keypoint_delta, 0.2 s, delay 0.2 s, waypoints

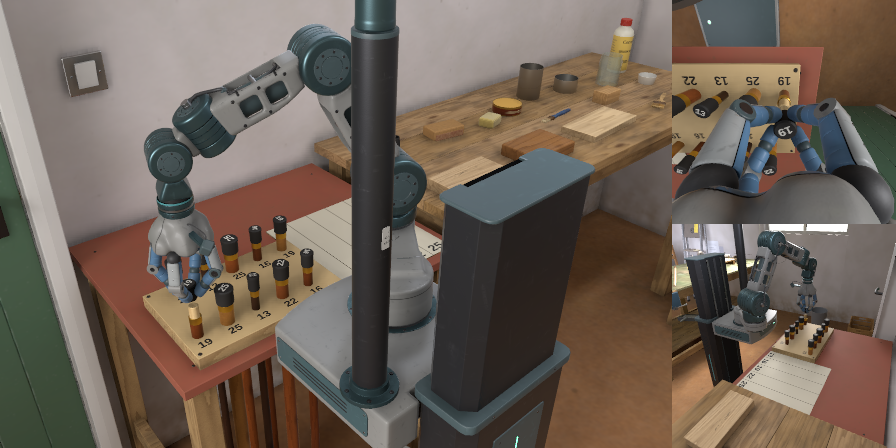R -273 690 936, 0 100 1, -99 0 11, 21, tips 0 -17 157, 19 0 157, 0 24 157, -21 0 156. Base. Camera 827, -1 51 86, 100 2 0

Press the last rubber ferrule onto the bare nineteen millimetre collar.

R501505498483500501513499498t500515493i477501488m500475488r520501490 B500500500
